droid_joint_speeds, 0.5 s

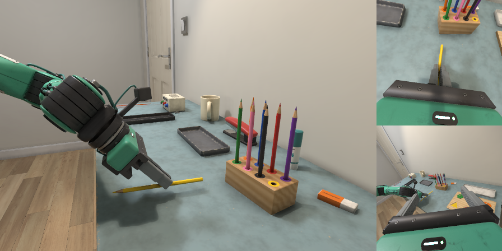R joints 17 37 42 114 -86 91 -25, 508 -474 1104, 73 65 -22, 65 -76 -7, 110. L joints 60 7 -78 90 20 -83 -106, 652 -99 815, 66 -8 -74, -9 -100 2, 7. Torso joints 574. Camera 552 -484 1050, 34 89 -30, 93 -36 0

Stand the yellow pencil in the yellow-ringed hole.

[0.00, 0.00, 0.00, 0.00, 0.00, 0.00, 0.00, 0.00, -0.10, -0.22, 0.43, -0.08, -0.20, -0.20, 0.92, 1.00, 0.000]
